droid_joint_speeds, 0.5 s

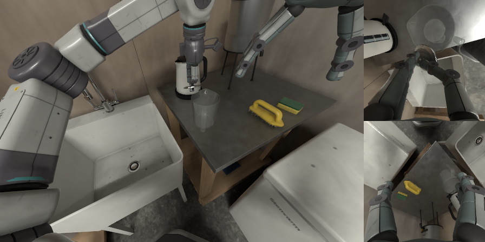R joints 155 30 -94 103 133 -99 -15, 475 -70 1237, 12 0 -99, 0 100 0, 126, tips 0 -75 146, 12 74 147, -12 74 147. L joints 124 32 -86 78 -86 105 -112, 619 143 1124, 18 8 -98, -91 -37 -19, 4, tips 0 -1 140, 12 -18 157, -12 -26 158. Torso joints 173. Camera 203 30 1340, 66 28 -70, 32 -94 -7

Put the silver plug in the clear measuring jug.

[0.00, 0.00, 0.00, 0.00, 0.00, 0.00, 0.00, 0.00, 0.000, 0.000, 0.000, 0.000, 0.000, 0.000, 0.000, 0.000, 0.000, -0.04, -0.29, 0.01, -0.37, 0.04, 0.01, -0.14, 1.00, 0.000, 0.000, 0.000, 0.000, 0.000, 0.000, 0.000, 0.000, 0.000, 0.000]
